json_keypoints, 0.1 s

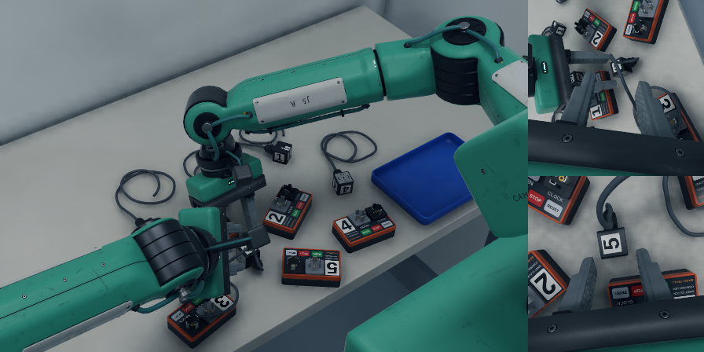R 588 -56 35, -37 -1 -93, -1 100 -1, 41. L 502 16 136, 32 -68 -66, -63 36 -68, 41. Camera -92 432 959, 57 -45 -69, -59 -81 3
{"right": {"points": [633.0, -54.8, 146.2, 588.7, -86.8, 35.0, 588.3, -25.3, 34.5]}, "left": {"points": [463.3, 98.3, 215.2, 482.2, 27.3, 115.4, 521.0, 5.2, 157.4]}}

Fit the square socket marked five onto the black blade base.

{"right": {"points": [628.9, -56.7, 134.1, 584.1, -87.7, 22.8, 584.0, -26.2, 22.8]}, "left": {"points": [463.3, 98.2, 215.2, 482.2, 27.3, 115.4, 521.1, 5.2, 157.3]}}
